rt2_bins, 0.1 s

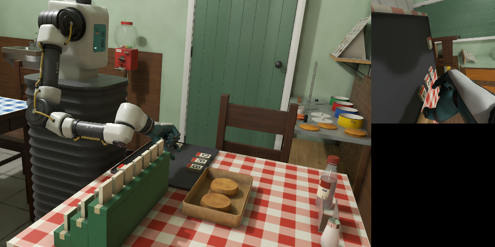R 501 -184 69, 70 8 -71, -6 100 6, 31, tips 15 15 125, 15 79 126, 6 43 74, -10 40 66, -21 39 60. Base. Camera 853 -1178 498, -29 91 -29, 94 33 7

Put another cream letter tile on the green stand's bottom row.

0 136 138 127 127 142 128 174 128 128 128 128 128 128 128 128 128 128 128 128 128 128 128 128 128 128
